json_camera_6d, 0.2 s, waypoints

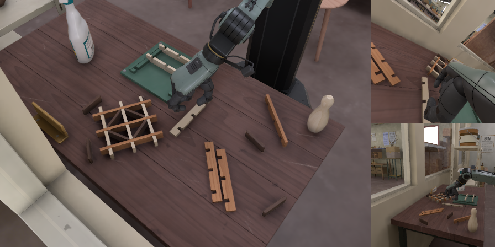R 15 -48 933, 0 58 82, -93 31 -22, 18, tips 22 30 129, 23 83 131, 8 52 89, -14 49 79. Base. Camera 777, -2 -59 -80
{"arm": {"position": [0.015, -0.048, 0.933], "rotation": [0.380, 0.755, -0.534, -0.925, 0.308, -0.222], "gripper": 0.018, "thumb": [0.022, 0.030, 0.129], "index": [0.023, 0.083, 0.131], "middle": [0.008, 0.052, 0.089], "ring": [-0.014, 0.049, 0.079]}, "base": [0.000, 0.000, 0.000]}

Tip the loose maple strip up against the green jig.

{"arm": {"position": [0.020, -0.051, 0.930], "rotation": [0.627, 0.670, -0.397, -0.778, 0.508, -0.370], "gripper": 0.019, "thumb": [0.022, 0.030, 0.129], "index": [0.023, 0.083, 0.131], "middle": [0.008, 0.052, 0.090], "ring": [-0.014, 0.049, 0.079]}, "base": [-0.001, 0.000, 0.000]}
